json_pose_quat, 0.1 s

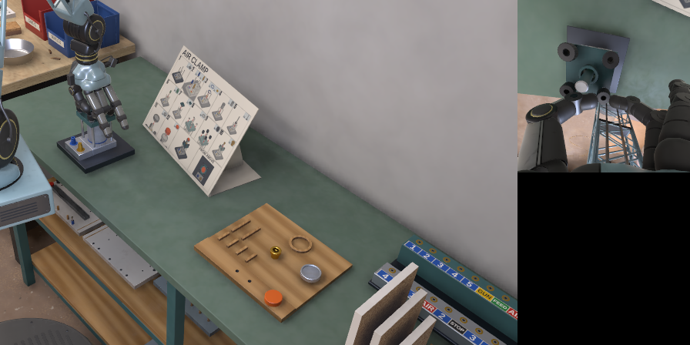R 402 277 165, 0 0 -100, 29 -96 0, 17, tips 0 -21 158, 30 113 166, 0 19 160, -30 114 166. Camera -99 -1224 1187, 48 63 -61, 84 -54 10
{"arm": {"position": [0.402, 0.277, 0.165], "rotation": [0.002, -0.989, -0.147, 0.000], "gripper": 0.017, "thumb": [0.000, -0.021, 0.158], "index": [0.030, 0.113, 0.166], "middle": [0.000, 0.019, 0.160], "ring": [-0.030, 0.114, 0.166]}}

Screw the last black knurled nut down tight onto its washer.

{"arm": {"position": [0.402, 0.277, 0.164], "rotation": [0.002, -1.000, -0.017, -0.001], "gripper": 0.001, "thumb": [0.000, -0.013, 0.154], "index": [0.030, 0.110, 0.168], "middle": [0.000, 0.007, 0.154], "ring": [-0.030, 0.113, 0.167]}}
